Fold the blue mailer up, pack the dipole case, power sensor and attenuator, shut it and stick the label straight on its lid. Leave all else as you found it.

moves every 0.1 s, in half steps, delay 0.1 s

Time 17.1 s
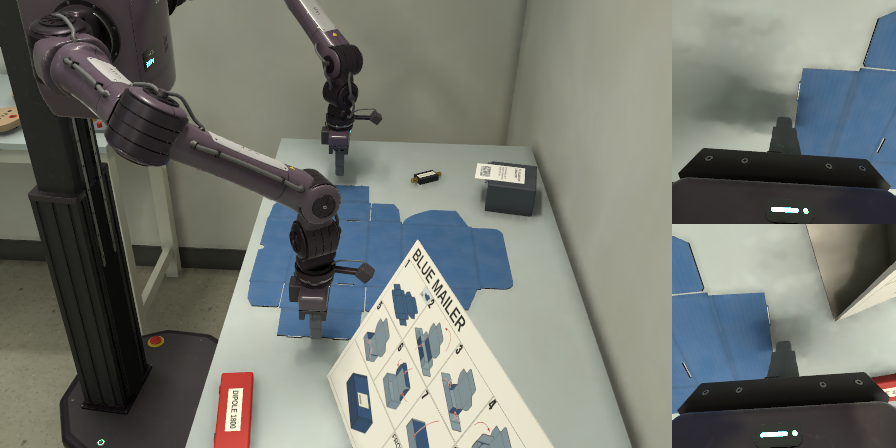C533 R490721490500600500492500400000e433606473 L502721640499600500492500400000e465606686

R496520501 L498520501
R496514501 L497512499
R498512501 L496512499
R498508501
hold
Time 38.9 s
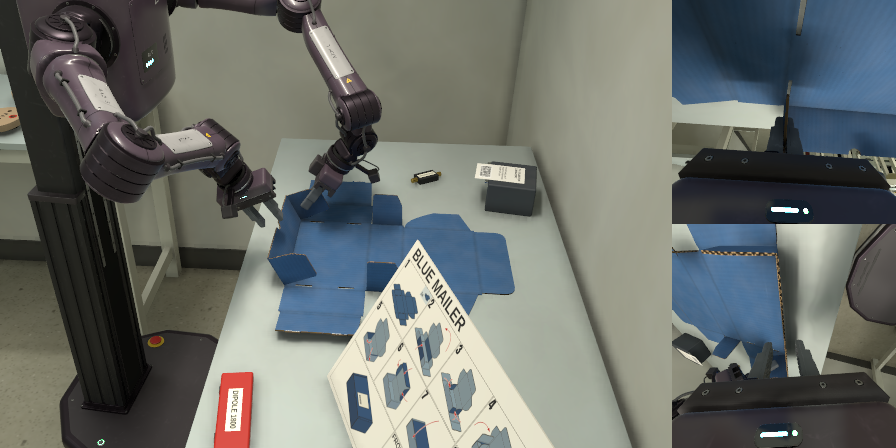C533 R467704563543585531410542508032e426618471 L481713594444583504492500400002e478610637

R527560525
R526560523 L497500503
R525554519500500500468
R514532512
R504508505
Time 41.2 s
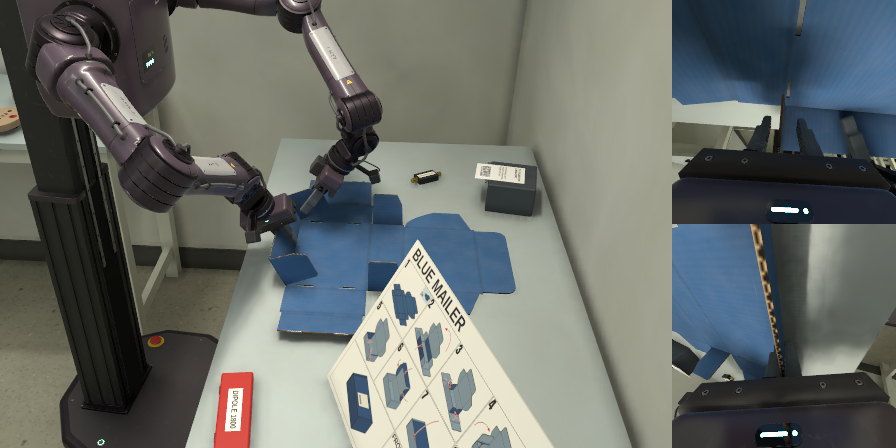C533 R475720569543585531410543508003e432626479 L481713595444583505492500400036e478610636

L505438503497500463508
L509422501496500455500
R498500501499500503500 L510426499496498455514
R500500500501500516500e516490510 L528452495501478468500
R502500499501500531500 L546486494506456486512
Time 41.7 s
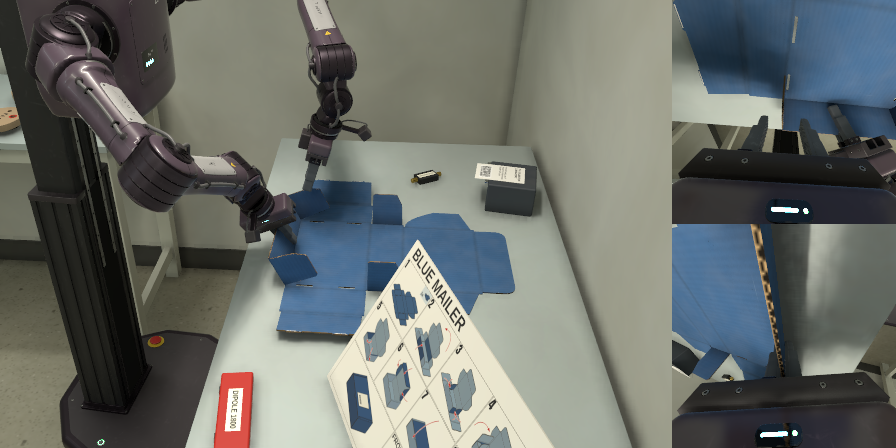C533 R475720569539586531408539508003e433626479 L485696594477597501499501400050e478597656

R506500498503500537500 L557502495506444494500
R506500498502500539500 L557504495506442494507
R504500499502500539500 L555504495506442492500
R500500500503500537500 L553502496506444492507
R500508500501500525500 L553500494506444492500
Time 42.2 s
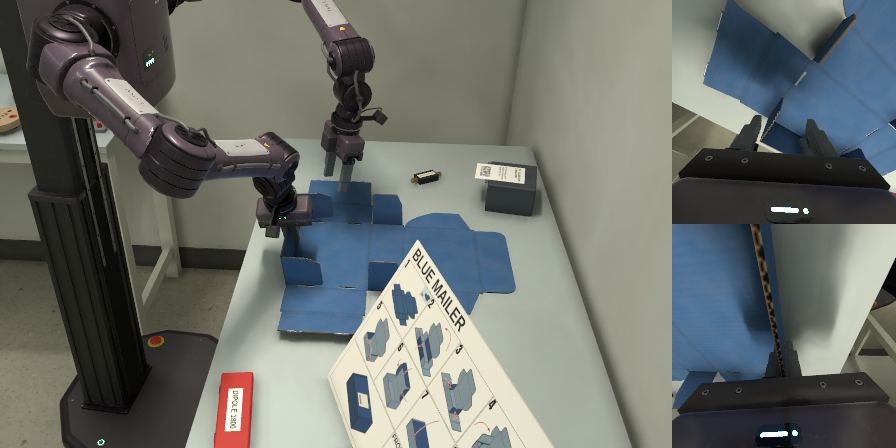C533 R476720569508594534400505509003e440623485 L502697593485599496552505414071e478600655

R498516501 L553502494506442492506
R498518501499500504500 L555502495506442492500
L558504497506444492507e506508467
L558504497506444492500
L558502497506444492506
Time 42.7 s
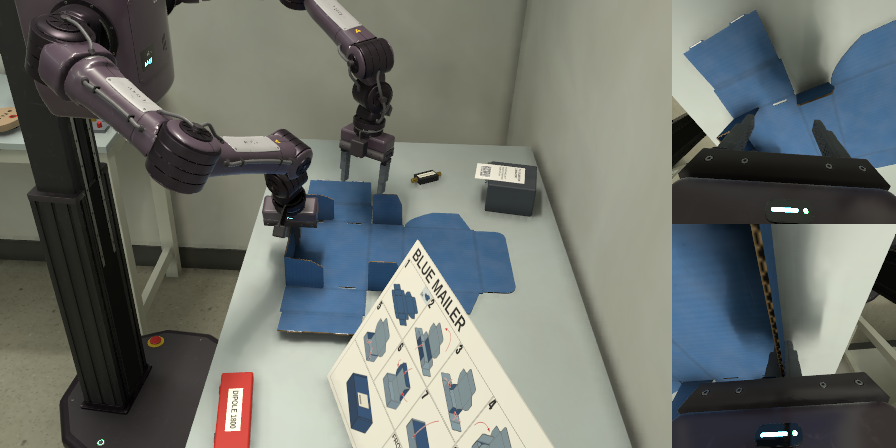C533 R477720569503594535400500509003e441623486 L518698591494600497589503455084e479603648

L556502497506444494500
L552502498506446494500
L532500501505466494500e500500466
L511498501501488497500
L503498501499498498500
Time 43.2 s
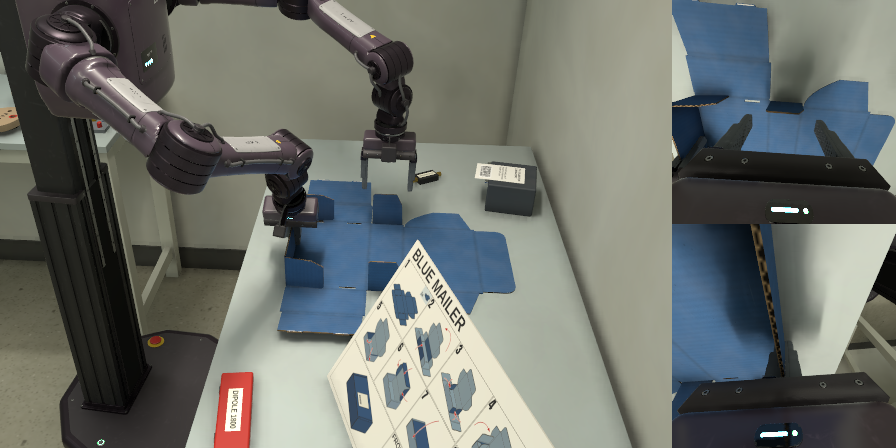C533 R477720569503594535400500509003e441624487 L528699590500600500600500492090e479604639

hold
L499502503
L499528503
L499556503
L501570502
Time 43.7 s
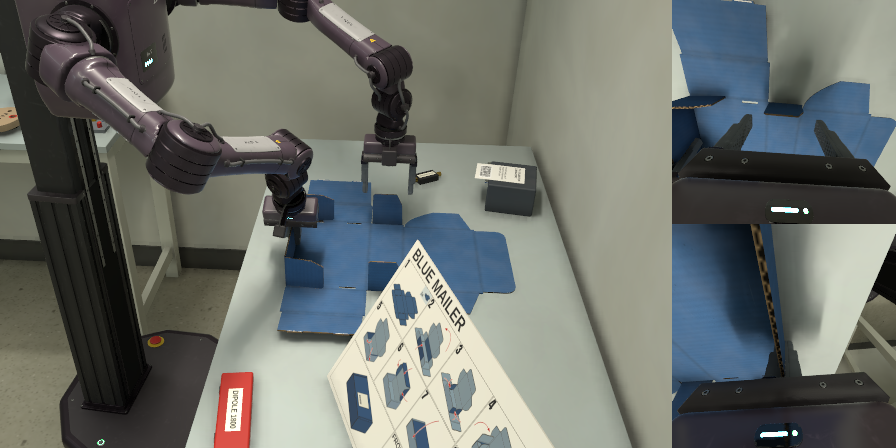C533 R477720569503594535400500509003e441624486 L528705591500600500600500492090e479608638

L501568502
L484542503
L470508505
L470484505
L472474505
